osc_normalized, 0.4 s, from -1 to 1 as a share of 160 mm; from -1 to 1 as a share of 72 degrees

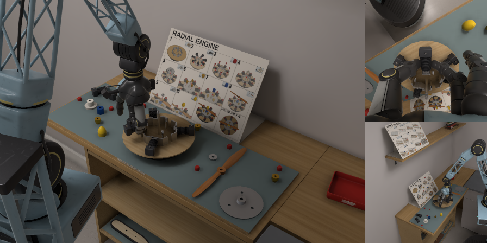R 500 -77 1018, 0 0 -100, 77 64 0, 21, tips 0 -24 175, 30 94 176, 0 21 177, -30 94 176. Base. Camera -525 -553 1844, 77 24 -59, 31 -95 1

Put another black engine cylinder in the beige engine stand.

[-0.003, 0.003, -0.049, 0.020, 0.006, 0.000, 0.92, 0.000, 0.000, 0.000, 0.000, 0.000, 0.000, 0.000, 0.000, 0.000, 0.000, 0.000, 0.000, 0.000, 0.000, 0.000]
